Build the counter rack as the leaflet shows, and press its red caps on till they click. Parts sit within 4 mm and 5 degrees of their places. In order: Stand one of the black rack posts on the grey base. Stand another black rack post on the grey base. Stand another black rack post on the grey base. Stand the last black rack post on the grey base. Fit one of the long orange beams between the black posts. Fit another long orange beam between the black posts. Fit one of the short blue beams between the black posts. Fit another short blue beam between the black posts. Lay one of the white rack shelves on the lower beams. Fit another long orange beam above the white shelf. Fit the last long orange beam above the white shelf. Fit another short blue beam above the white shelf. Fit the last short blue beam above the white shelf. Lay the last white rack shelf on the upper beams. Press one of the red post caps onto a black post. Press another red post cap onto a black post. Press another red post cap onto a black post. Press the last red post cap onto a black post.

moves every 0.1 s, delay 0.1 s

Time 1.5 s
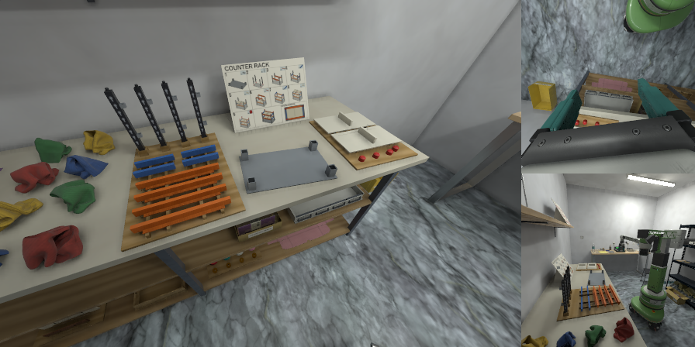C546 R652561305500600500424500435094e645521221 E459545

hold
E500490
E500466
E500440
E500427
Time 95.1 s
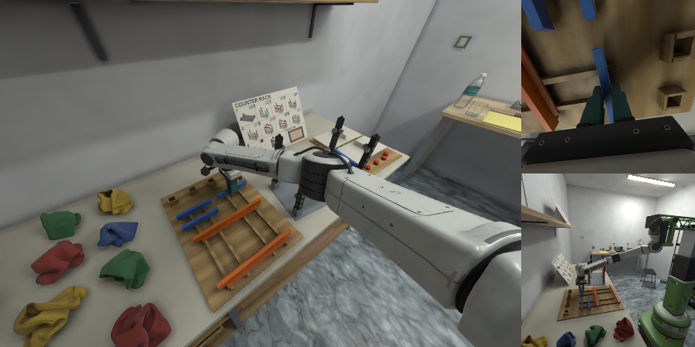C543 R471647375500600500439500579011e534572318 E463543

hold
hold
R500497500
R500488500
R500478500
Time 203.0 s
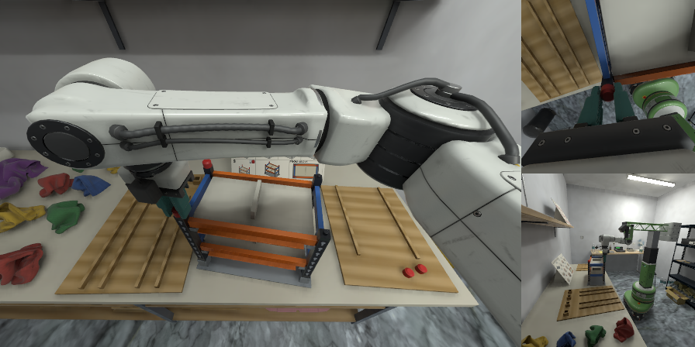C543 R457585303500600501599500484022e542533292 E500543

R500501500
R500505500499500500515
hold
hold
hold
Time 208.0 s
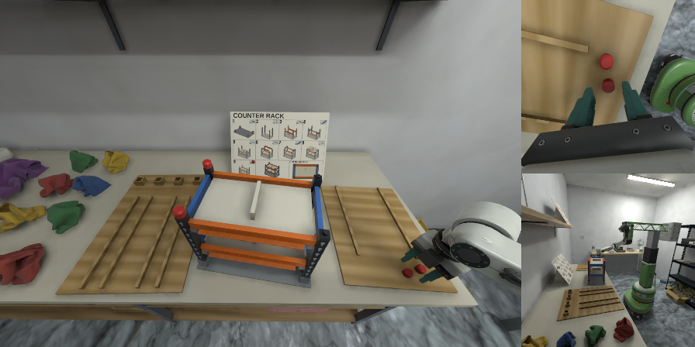C543 R608644294500600500533500406045e634570214 E500543

R500516500
R500509500
hold
hold
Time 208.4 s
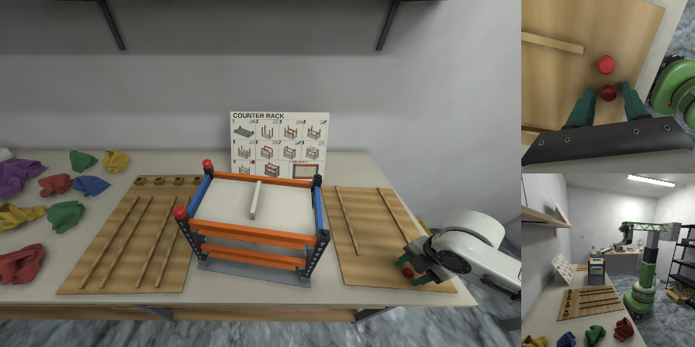C543 R608650294500600500533500406045e633573214 E500543

R500499499500500499460
R500499499500500499460
R500500500500500500460
hold
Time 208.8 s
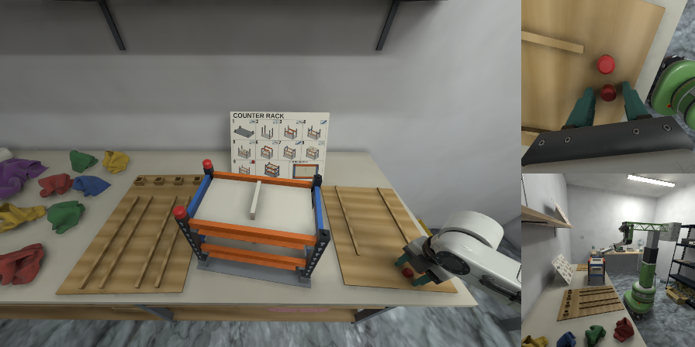C543 R608650294501600500533500406045e633573214 E500543

hold
R500499500500500500462
hold
hold
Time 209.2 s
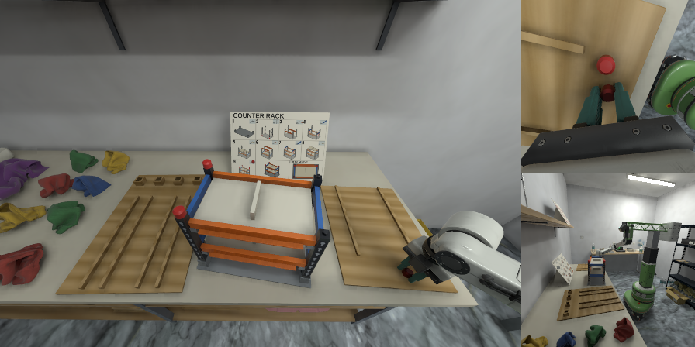C543 R608650294500600500533500406023e633573214 E500543

R500498500
R500488500e504490501
R498476500
R490468504
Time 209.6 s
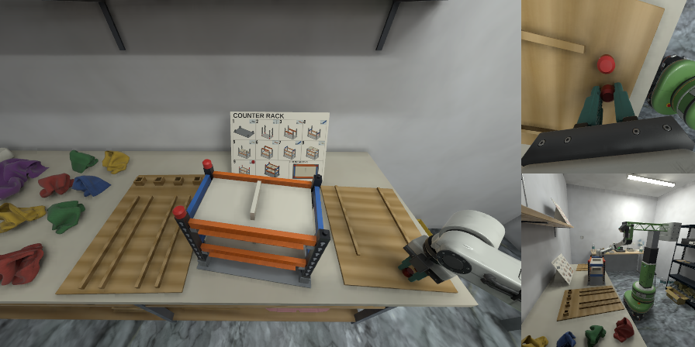C543 R608647294501600500533500406022e634569214 E500543

R481465509499501500500
R472463514499502500500
R467461516
R465461517500502500500
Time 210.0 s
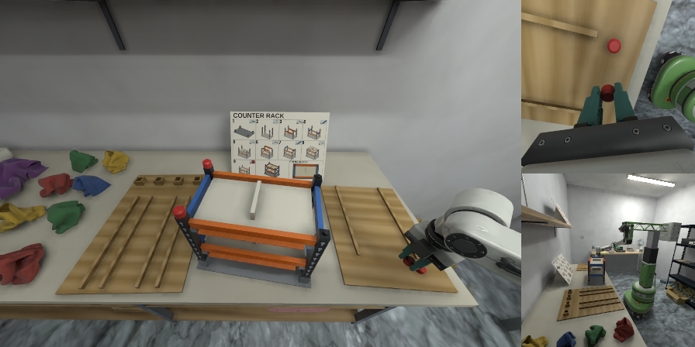C543 R599632299501600500532500405022e634563222 E500543

R465462518500503501500
R464463518500505501500
R463463518500505500500e490481535
R463463518500506500500e488479536
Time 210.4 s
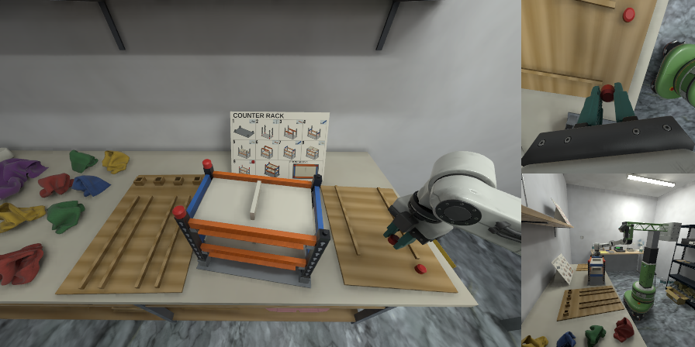C543 R584615306500600500526500404022e631557237 E500543

R463464519500507500500
R463465519500507501500
R462464519500507501500
R462464519500508500500
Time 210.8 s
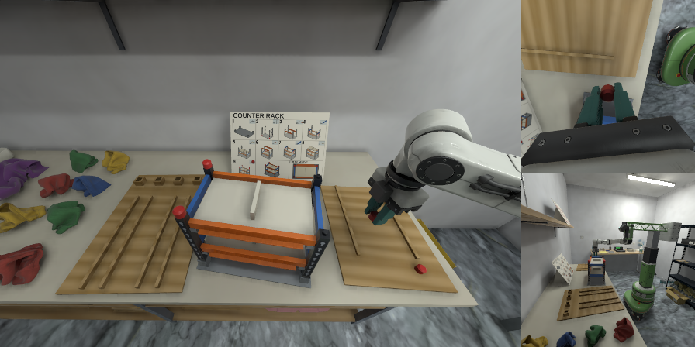C543 R568600314500600500517500401022e624549252 E500543

R462465520500508500500e476476534
R462466520500509500500e474474532
R462467520501510500500
R463472520501511501500
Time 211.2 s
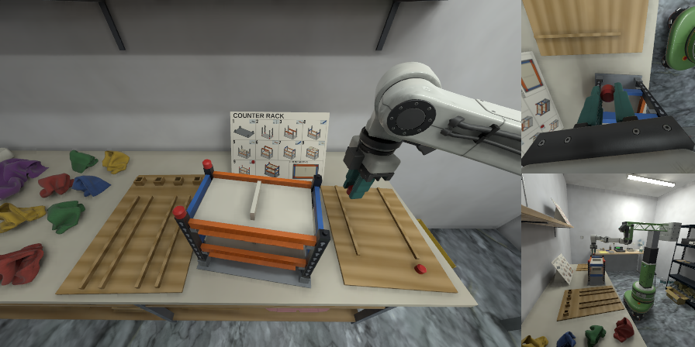C543 R552586323500600500504500400022e612540266 E500543

R466478519500512501500
R474488516500512500500e477473517
R482500512501510500500e484479511
R491510506
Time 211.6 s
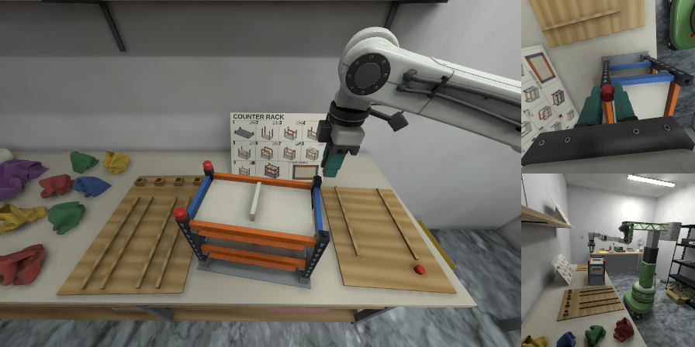C543 R539578330501600500487500401022e603530274 E500543

R496515502500502501500
R500512500
hold
hold
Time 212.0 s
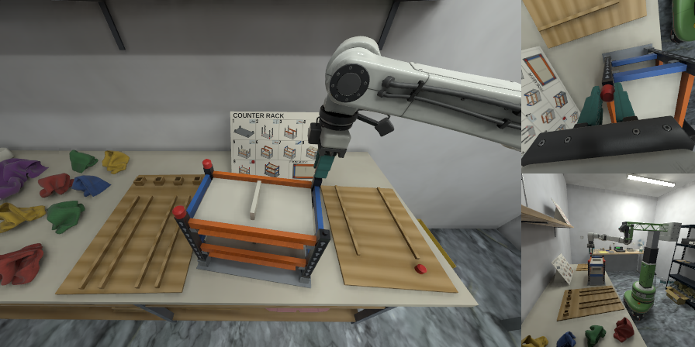C543 R538583332500600500484500401022e602533275 E500543

hold
R500502499
R500503499500500499500
R500505499
R500506499
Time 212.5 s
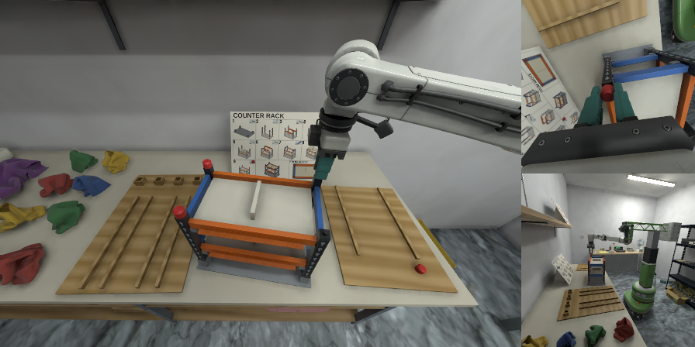C543 R538584331500600500484500401022e602534275 E500543

R500507500
R500507500
R500507500
R500510499
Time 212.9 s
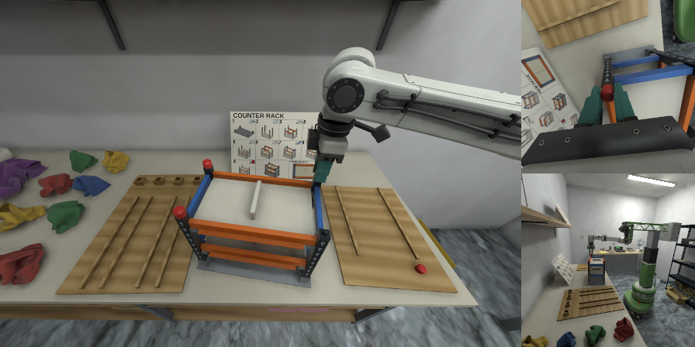C543 R538586331500600501484501401022e602535275 E500543

R500512499
R500514499
hold
R500513499
R500509499
R500504499
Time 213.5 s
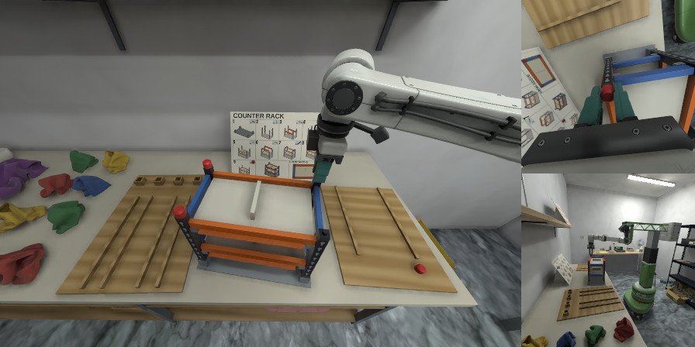C543 R538586332500600501484501401022e602535275 E500543

R500499499e500496500
R500494499
hold
hold
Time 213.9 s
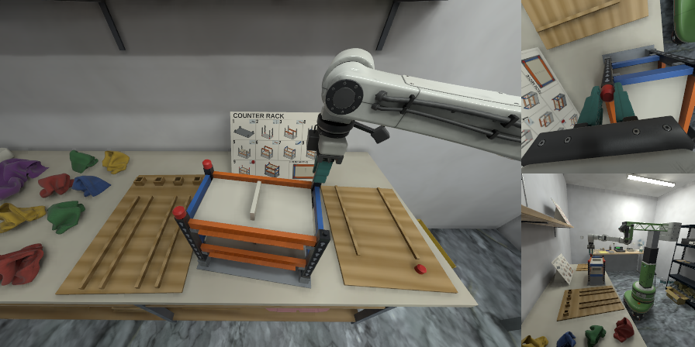C543 R538586331501600500484501401022e602534275 E500543

R500496500
hold
hold
hold
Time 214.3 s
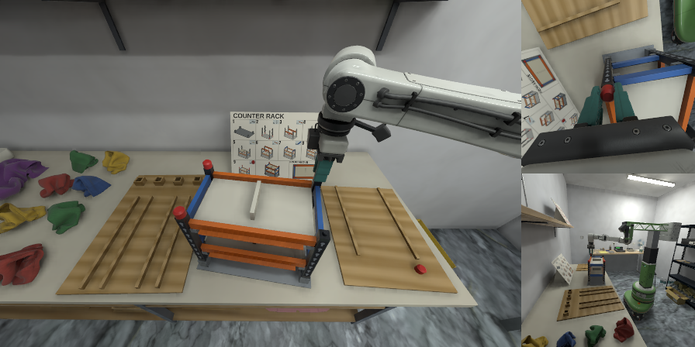C543 R538585331501600500484500401022e602534275 E500543

R500502500
R500506500500500500515
R500505500
R500502499
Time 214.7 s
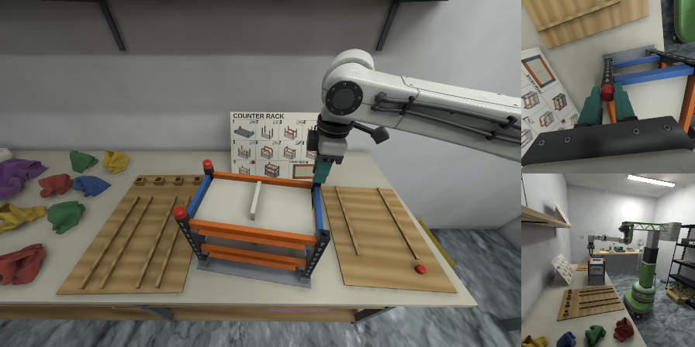C543 R538587331501600500484501401025e602535275 E500543

hold
hold
hold
R500498499
R500487499
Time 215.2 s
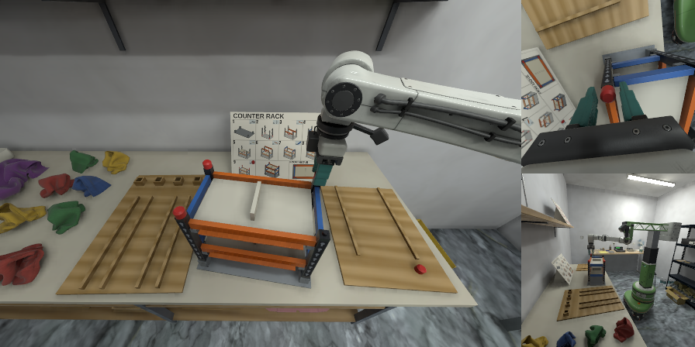C543 R538587331501600500484500401037e602535275 E500543

R501476500500500500508
R506475498
R515483495e510490492
R529497492e521496483
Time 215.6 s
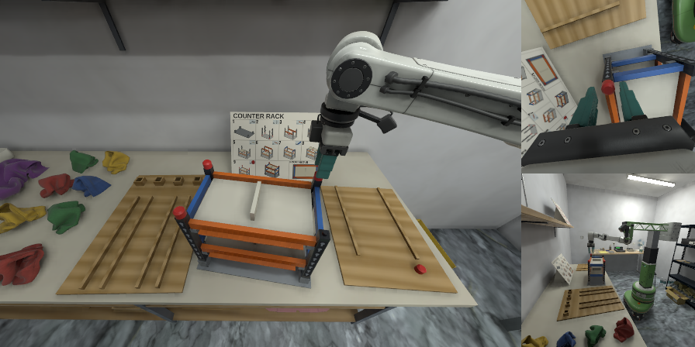C543 R539579331501600500484500401037e604531273 E500543

R539510488
R545520486
R546523486500499500500
R545527485500497500500e530516468
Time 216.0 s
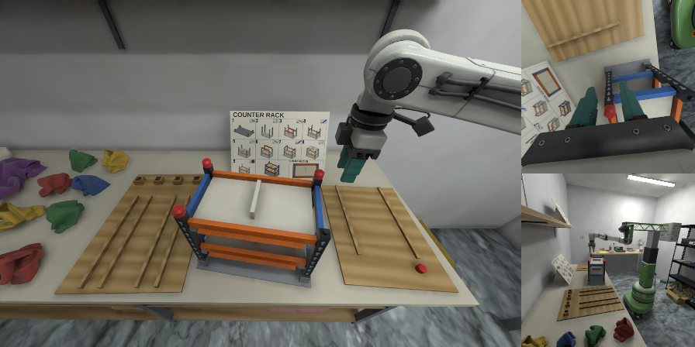C543 R558584325500600501484501401045e617535262 E500543

R544529484500496500500
R542530483500494500500
R541532483499492500500
R540533482500490500500
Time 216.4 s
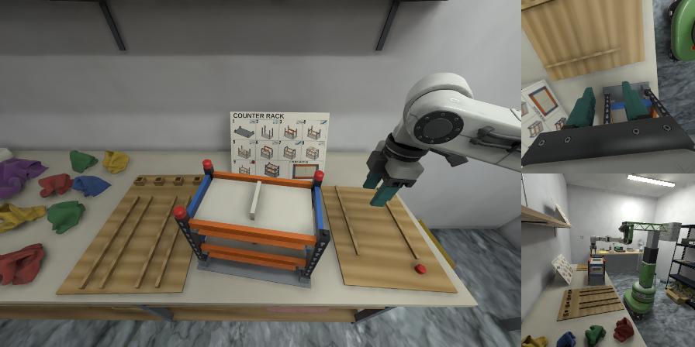C543 R574596319500600501491501400045e627543248 E500543

R538534481500489500500e517515467
R537534481500488500500
R536535481500487500500
R536536481500487500500
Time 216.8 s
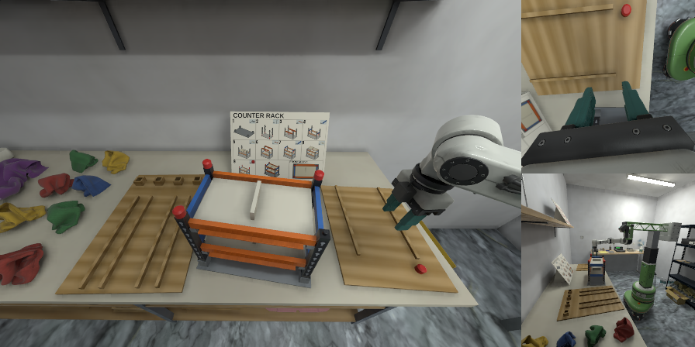C543 R591610311499600500508500400045e634550234 E500543

R536536481500488500500
R537535482500489500500
R537535482500491500500e505511473
R537535483500493499500
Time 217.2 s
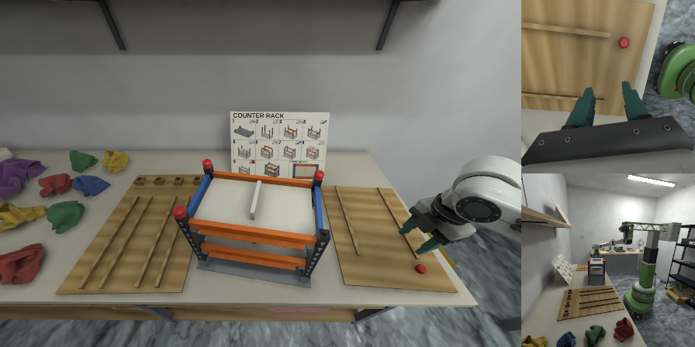C543 R606626303499600500525500403045e636557221 E500543

R534534485500494499500
R525529489500496500500
R516522493501498500500
R507512497
